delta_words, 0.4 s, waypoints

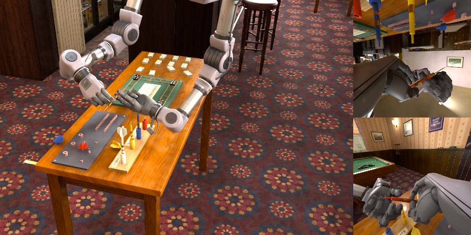R -217 734 1298, 65 76 11, 27 -10 -96, 0, tips 14 39 108, 21 53 110, 5 46 62, -12 43 55, -28 41 51. L -195 713 1324, -75 -66 -3, 44 -47 -77, 14, tips 15 -32 124, 22 -62 125, 5 -62 125, -11 -40 66, -27 -37 59. Base. Camera 940, 1 52 85, 100 -2 0

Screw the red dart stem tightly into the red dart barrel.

R right 0 tipaway 0t507520488i499480484m500499500r500500500l500500500 L right 0 tipaway 0 close 12t500493500i500507500m500507500r500500500l500500500 B500500500
